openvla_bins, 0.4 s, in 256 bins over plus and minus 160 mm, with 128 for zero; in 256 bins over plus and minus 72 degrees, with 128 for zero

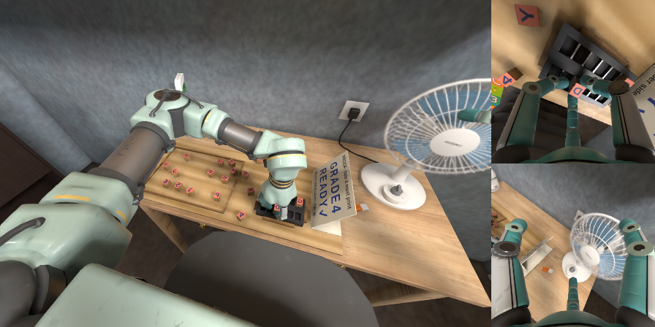R 419 -68 277, -11 -38 92, 99 6 14, 142, tips 0 -82 147, 71 41 147, -71 41 147. L 92 136 553, 3 64 77, 70 -56 44, 22, tips 0 21 146, 14 -8 145, -17 -11 147. Base. Head 16 47. Camera 545, 0 -68 -73

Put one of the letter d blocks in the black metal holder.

128 128 128 128 128 128 255 128 128 128 128 128 128 128 128 128 128 131 131 128 128 128 13 128 129 128 128 128 128 127 128 128 128 128 128 128 128
